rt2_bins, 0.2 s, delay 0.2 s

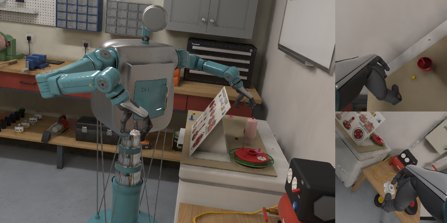R 471 -357 227, 0 0 -100, 59 81 0, 19, tips 17 22 106, 17 69 108, 7 43 68. L 265 605 136, -1 -2 -100, -66 -75 2, 31, tips 15 -15 108, 16 -79 108, 6 -43 74. Base. Camera 1366 -1091 682, -68 67 -29, 67 73 10

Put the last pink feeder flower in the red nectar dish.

0 128 128 128 128 128 128 210 128 128 128 128 128 128 128 128 128 100 152 115 129 128 121 173 128 128 128 128 128 128 128 128 128 128 128 128
